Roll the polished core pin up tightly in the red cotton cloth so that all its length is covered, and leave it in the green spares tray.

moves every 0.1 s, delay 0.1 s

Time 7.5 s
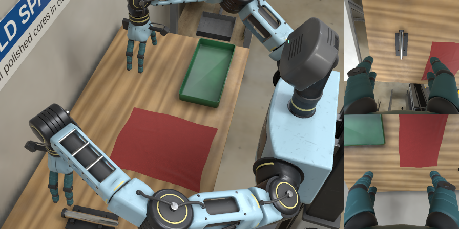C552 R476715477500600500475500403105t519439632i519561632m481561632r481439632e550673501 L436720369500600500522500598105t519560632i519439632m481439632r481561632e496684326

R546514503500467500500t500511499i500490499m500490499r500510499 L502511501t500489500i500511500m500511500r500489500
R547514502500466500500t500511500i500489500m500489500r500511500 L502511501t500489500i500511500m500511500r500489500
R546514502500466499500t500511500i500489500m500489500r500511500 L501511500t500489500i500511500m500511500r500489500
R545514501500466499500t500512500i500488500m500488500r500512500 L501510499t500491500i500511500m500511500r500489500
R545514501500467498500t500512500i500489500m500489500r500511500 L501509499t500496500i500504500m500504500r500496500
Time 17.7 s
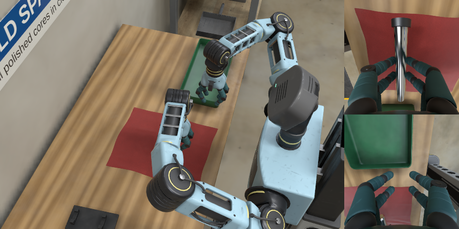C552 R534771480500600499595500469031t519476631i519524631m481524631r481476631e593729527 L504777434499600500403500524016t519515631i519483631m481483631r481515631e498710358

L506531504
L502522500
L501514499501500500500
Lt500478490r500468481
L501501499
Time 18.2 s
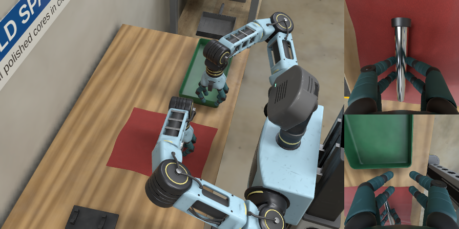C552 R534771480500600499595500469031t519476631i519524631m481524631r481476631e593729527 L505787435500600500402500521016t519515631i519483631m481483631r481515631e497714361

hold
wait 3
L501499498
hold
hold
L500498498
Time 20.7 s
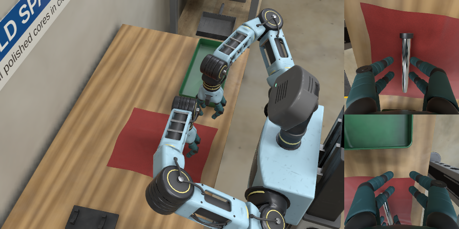C552 R530776465500600501595500469031t519476631i519524631m481524631r481476631e578722523 L509779426500600501403500524032t519524631i519476631m481476631r481524631e498710352

R492513458 L518503459499505500500
R493517463500499500500 L516508463499504500500
R495524471 L513518471499504500500
R497526482 L508523481
R499523491 L505522491
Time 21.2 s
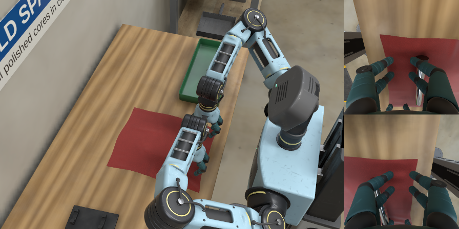C552 R527784451501600502595500470031t519476631i519524631m481524631r481476631e563718516 L514784413499600501405499530032t519524631i519476631m481476631r481524631e497711340

R500515497 L503514497
R501507499499500501500 L502507499
hold
hold
hold
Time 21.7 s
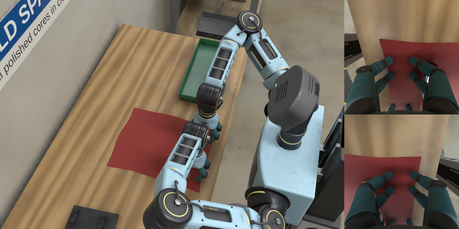C552 R527788450500600500595500470031t519476631i519523631m481523631r481477631e562720516 L515788412500600500405500530031t519524631i519476631m481476631r481524631e497712341

hold
hold
L500501500
hold
Rt500501500m500501500
Lm500501500
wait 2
R499501500t500505500i500495500m500496500r500505500 L499501500t500496500i500505500m500505500r500495500
R498500501 L498500501
R497500501t500506500i500495500m500495500r500505500 L497500501t500496500m500505500r500495500
R496500502t500506500i500495500m500495500r500505500 L496500501t500496500i500505500m500505500r500495500
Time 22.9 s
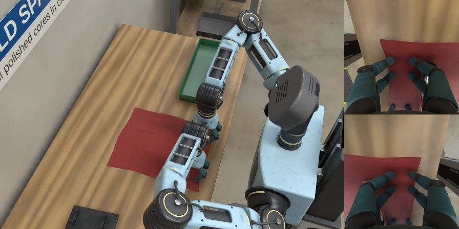C552 R527788450500600500595500470023t519481631i519520631m481521631r481480631e562720516 L514788412500600500405500530024t519521631i519480631m481480631r481520631e497712341

R497500501t500506500i500495500m500495500r500505500 L496500501t500496500m500505500r500495500
R497500501t500506500i500495500m500496500r500505500 L496500501t500496500i500504500m500505500r500495500
R497500501t500506500i500495500m500496500r500505500 L497500501t500496500i500504500m500505500r500495500
R497500501t500506500i500495500m500496500r500505500 L497500501t500496500i500504500m500505500r500495500
R497500501t500506499i500495500m500496500r500505500 L497500501t500496500i500504500m500505500r500495500e501498501
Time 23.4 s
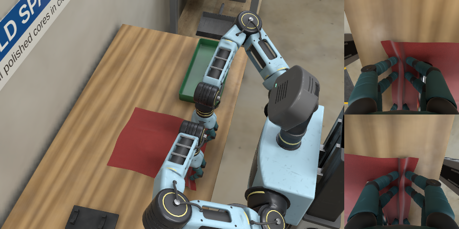C552 R525788451500600501595500470008t519489632i519513631m481514631r481486631e562720516 L512788413500600500405500530013t519515631i519485631m481486631r481513631e496712341

R497500501t500506499i500495500m500496500r500505500 L497500500t500496500i500504500m500505500r500495500
Rt500506500i500495500m500496500r500505500 L498500500t500496500i500504500m500505500r500495500
R499499500t500505500i500495500m500495500r500505500 L499499500t500496500i500504500m500505500r500495500
R498493500t500506500i500496500m500495500r500506500 L498493500t500496500i500504500m500506500r500494500
R496487501t500502499i500498499m500494500r500506500 L496486501t500496500i500504500m500507499r500494499
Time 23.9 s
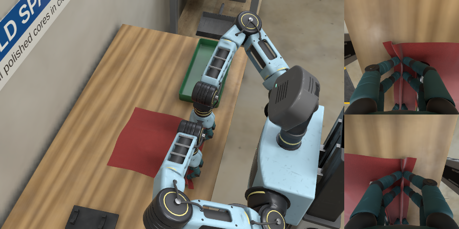C552 R524787451500600501595500470000t518494632i519510633m481511632r481492632e562720516 L511788413500600500405500530001t519508631i519491631m481491632r481507632e497712341

R491481503m500493499r500507499 L492481503t500495500i500505500m500507499r500493499
R486480505m500492498r500507498 L487480505t500494500i500506500r500495499
R479484507m500491498r500506498 L480484507t500493499i500507499m500504498r500497498
R473490509t500511495i500484493m500484492r500516492e493497494 L473490508t500492496i500511495m500514494r500487494
R469495510t500519490i500472485m500472483r500528483e491498493 L469494509t500483491i500525487m500527486r500474486
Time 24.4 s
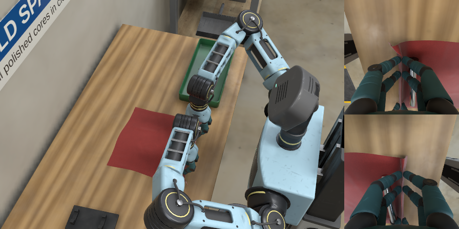C552 R518781453500600500595500470000t519495632i519511632m481509633r481493633e561718515 L506781415500600500405500530000t519507633i519491633m481492633r481508633e497711341

R468497510t500525484i500464475m500463473r500537472 L468497509t500475485i500535476m500537476r500463476
R468498509r500536473 L468498509t500473484i500537474m500539473r500461473
R468500509i500464476 L468501509t500473483m500539472
R468502510m500464474 L468502509
R469504510 L469503509
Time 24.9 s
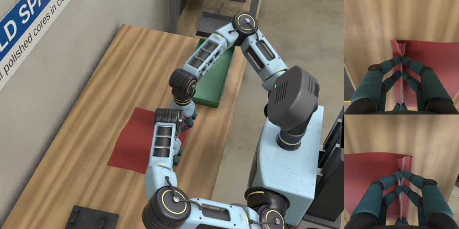C552 R504780457501600500595499470000t518495632i519510632m481508633r481494633e556719512 L492780419500600500405500530000t519507633i519492632m481492633r481507633e495714344

R473505509 L473505509
R478507507 L477507507
R484509505 L483509505
R488510503 L488510503
R493508502 L494507502
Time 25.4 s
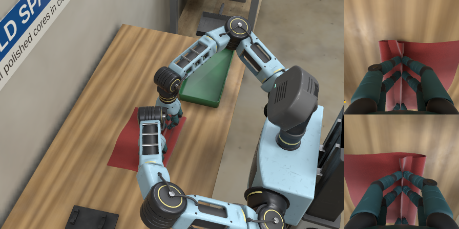C552 R494783461501600500595499470000t518495632i519510632m481508633r481494633e552721509 L481783423500600500405500530000t519507633i519492632m481492633r481507633e494717348

hold
L500501500
hold
hold
hold
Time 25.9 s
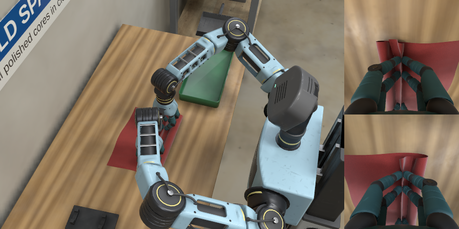C552 R492784461500600501595500470000t518495632i519510632m481508633r481494633e551722509 L480784423500600500405500530000t519507633i519492632m481492633r481507633e494718349

hold
R500499499
L501499499
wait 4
R500499500t500524485i500465477m500464475r500536474 L499499500t500474484i500536475m500538474r500463474
R498499500t500517489i500473483m500473482r500527482 L498499500t500481488i500528482m500530481r500471481
R497496500t500503496i500490494m500491493r500508493 L497496501t500496495i500509493m500510492r500491493
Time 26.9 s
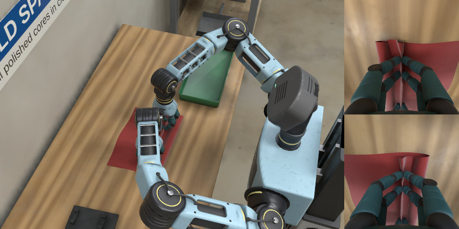C552 R492784461500600501595500470000t518495632i519510632m481508633r481494633e551722509 L480784423500600500405500530000t519507633i519492632m481492633r481507633e494718349

R497492501t500492499i500503499m500504498r500493498 L497492501t500506498i500495498m500496497r500506497
R497484501t500491500i500506500m500506499r500491499 L497483501t500507499i500493499m500493498r500508498
R497477501t500491501i500507501m500507500r500490500 L497477501t500508501i500492501m500493500r500509500e504491503
R498480500t500496500i500504500m500504500r500495500 L498481500t500504501i500495501r500505501e503492504
Ri500501500r500499500 L500489500t500501500i500498500m500499500
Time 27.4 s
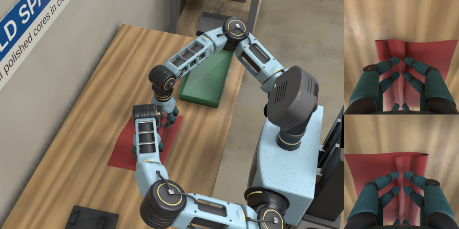C552 R490779462500600500595500470013t518485631i519514631m481514631r481485631e551720508 L478779424500600500405500530013t519515631i519486631m481486631r481514631e495716349

Rt500501500 Lt500499500
Lr500499500
hold
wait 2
R500498506t500489500i500511500m500511500r500489500 L504495502497506506500t500511500i500489500m500489500r500511500
R499497513t500477500i500523500m500523500r500477500 L507491506493512512500t500523500i500477500m500477500r500523500
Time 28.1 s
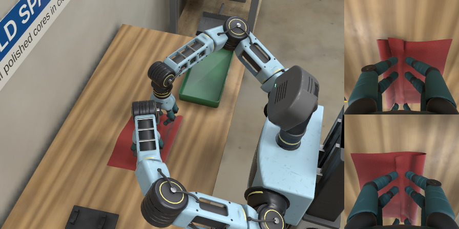C552 R490777462500600501595500470013t518485631i519515631m481515631r481485631e551719508 L478777424499600500405499530014t519515631i519485631m481485631r481515631e495715350

R498495519t500475500i500525500m500525500r500474500 L510488509491517517500t500531500i500468500m500467500r500533500
R499495521m500518500r500482500 L511488510490518519500t500531500i500468500m500468500r500532500
R498495520 L510489509490519519500
R498496519 L509490508490519519500t500510499r500512499
R498496519i500502500 L509492508490519519500
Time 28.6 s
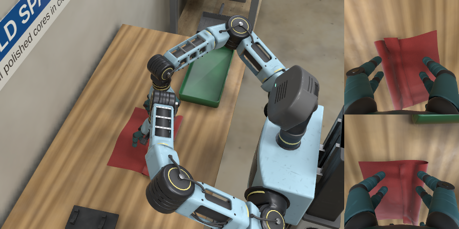C552 R489775470500600500595500470066t518458631i519541631m481541631r481459631e554720511 L481772427474596490417483553092t519555632i519447631m481447632r481553632e500708358

R498496519 L510493508490519519500
R498495519 L511495508490519519500
R498495519 L511496509490518519500
R498495519e504498502 L511498509490518519500
R498495519 L511500509490518518500
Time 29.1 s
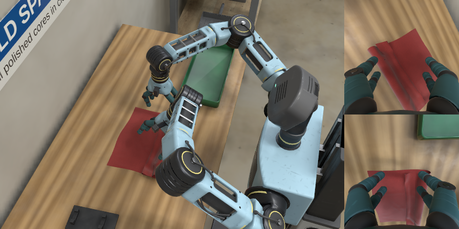C552 R488774478500600500595500470067t518458631i519542631m481542631r481459631e556721513 L484770431446583488442473577096t519556631i519444631m481444631r481556631e506702366

R497495520 L510501508490519518500
R498495519 L510502507490519519500
R498495519 L510501507491519519500
R498495519 L510502507491519519500
R498495519 L510502508490519519500e520493520
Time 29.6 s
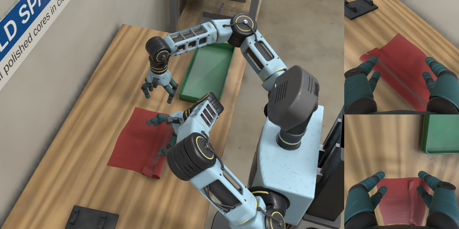C552 R486772487500600500595500470067t518458631i519542631m481542631r481459631e558721514 L488770435423563496473473593096t519556631i519444631m481444631r481556631e513699373

R498496519 L511503509490519519500
R498496519 L510504508490518519500
R498495519 L509505507490518518500
R497495519 L507506504490518518500e507505515
R497495518 L505507502490519518500e496512512
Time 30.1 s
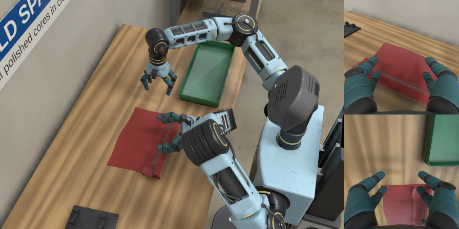C552 R485770496500600500595500470067t518458631i519542631m481542631r481459631e559721515 L491771440409540511505485599096t519556631i519444631m481444631r481556631e521697382

R497495518 L503510500490519519500e487519510
R498495517 L502513499491518518500e486521509
R499497512 L502510498494513513500e490516507
Le494509503
hold
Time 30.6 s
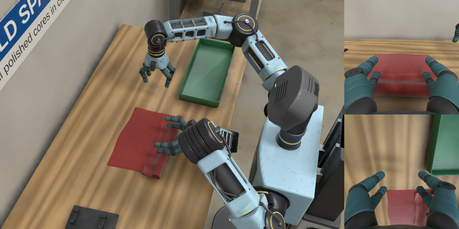C552 R484769503500600500595500470067t518458631i519542631m481542631r481459631e559722515 L492775440407521530531502595096t519556631i519444631m481444631r481556631e516704385

R501499499 L501500499
hold
hold
L500504499
L501511498500499500500
L499515499
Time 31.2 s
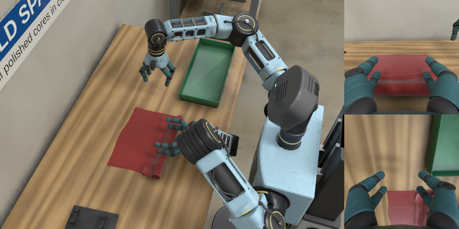C552 R484769503500600500595500470067t518458631i519542631m481542631r481459631e559722515 L492776441407520531532502595096t519556631i519444631m481444631r481556631e516705386

L496512500
L490509502
L483507504
L477507506
L471507508
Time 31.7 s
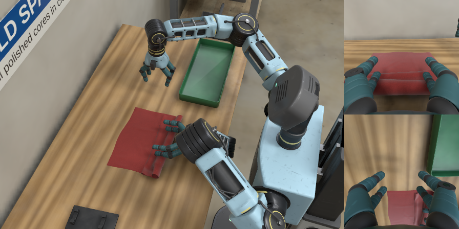C552 R484769503500600501595500470067t518458631i519542631m481542631r481459631e559722515 L488780442407519530531502595096t519556631i519444631m481444631r481556631e515707387

L468506509
L466505509
R500499499 L467504509m500499499
L467503509
L466504509
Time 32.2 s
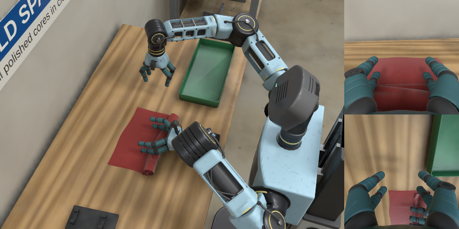C552 R484769503500600501595500470067t518458631i519542631m481542631r481459631e559722515 L475781446407521529531503595096t519556631i519444631m481443631r481557631e512709385

L466504510r500499500
L466504509
L467504509m500501501
L470503508
L476502507r500500501
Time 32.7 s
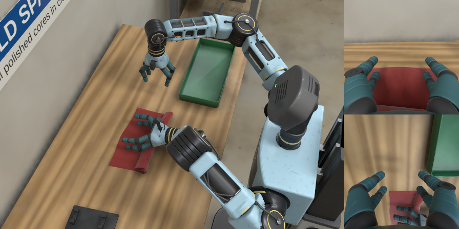C552 R484769503500600501595500470067t518458631i519542631m481542631r481459631e559722515 L461782451407521529530502595096t519556631i519444631m481443631r481556631e509713385

L483502504
hold
Lr500500499
Lr500500499
hold
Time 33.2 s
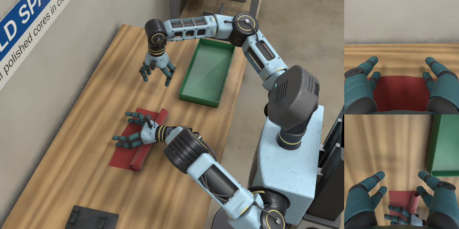C552 R484769503500600500595500470067t518458631i519542631m481542631r481459631e559722515 L455783453407521529531502595096t519556631i519444631m481444631r481556631e508714385

hold
hold
hold
L499492499e496501495
L500485499e493499489
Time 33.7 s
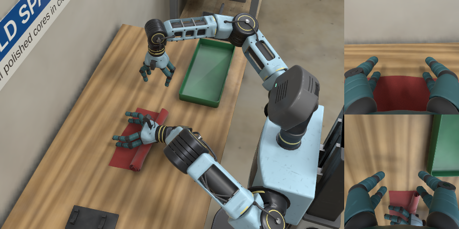C552 R484769503500600500595500470067t518458631i519542631m481542631r481459631e559722515 L455782453407521529531502595096t519556631i519444631m481444631r481556631e508714384

L507480496501501502500e494493486
L518479493501502502500
L529483490501503502500
L536489488501504501500
L538493486500504501500
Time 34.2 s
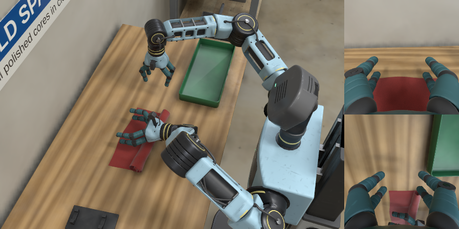C552 R484769503500600500595500470067t518458631i519542631m481542631r481459631e559721515 L463775450408519533534502594096t519556631i519444631m481444631r481556631e507709379

L537496486500503501500
L531500488500502501500
L523504491
L514505495
hold
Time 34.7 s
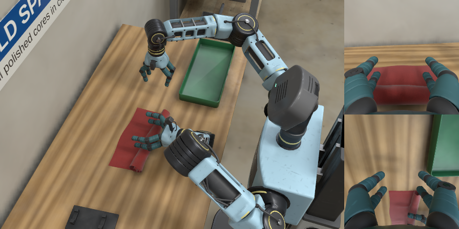C552 R484769503500600500595500470067t518458631i519542631m481542631r481459631e559721515 L475775446409519536537502593096t519556631i519444631m481444631r481556631e509707379

hold
L501500499500501500500
hold
hold
hold
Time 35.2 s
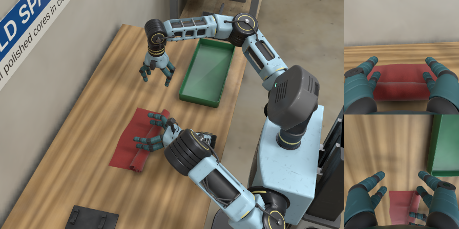C552 R484769503500600500595500470067t518458631i519542631m481542631r481459631e559721515 L475776446409519537538502593096t519556631i519444631m481444631r481556631e509707379

L503503498500499500500
L506510496500497499500
L506514497500496499500
L501513499
L492509502
L484509504
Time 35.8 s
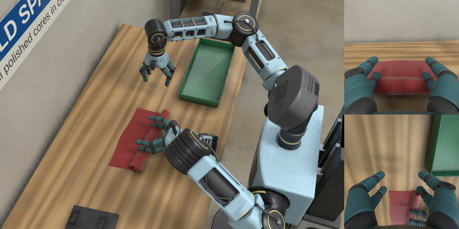C552 R484769503500600500595500470067t518458631i519542631m481542631r481459631e559721515 L476779446408519533534502594096t519556631i519444631m481444631r481556631e509710382

L477508507
L471507509r500500501
L467507510
L466506510
L467506510r500498501
